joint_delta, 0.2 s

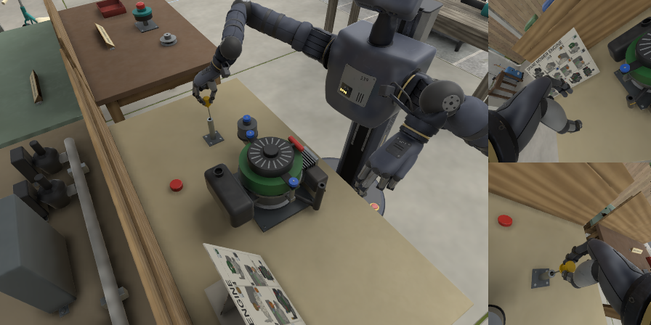R joints 122 65 -112 116 68 -89 86, 518 -349 962, 0 -1 -100, 80 -60 0, 12, tips 15 34 124, 24 59 125, 7 63 126, -9 40 59, -21 40 54. L joints 110 71 -73 119 86 -93 47, 461 299 1072, -1 0 -100, -100 1 1, 63, tips 15 -8 124, 24 -85 125, 6 -85 125, -10 -40 66, -21 -39 60. Torso joints 568. Base. Camera 932 450 1639, -37 -53 -76, -78 62 -4

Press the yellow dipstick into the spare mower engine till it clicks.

R523491525479534472473488t503523491i498488496m499484493r500501499l500501499 Lt500500500i500500500m500499500r500500500l500500500 B500500500
